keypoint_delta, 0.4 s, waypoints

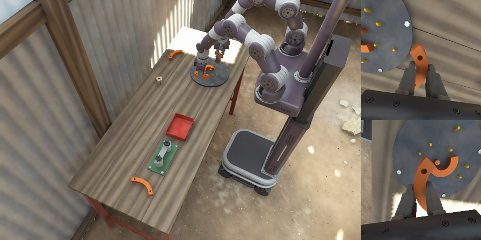R 247 1207 1370, -1 100 0, -100 -1 -1, 22. L 120 1214 1201, 0 100 -1, -28 -1 -96, 23. Base. Camera 2161, -1 81 58, 100 1 0

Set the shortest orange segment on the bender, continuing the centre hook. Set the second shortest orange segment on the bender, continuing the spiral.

R499499498479499501523499502 L500499497503500512497499493 B487435447
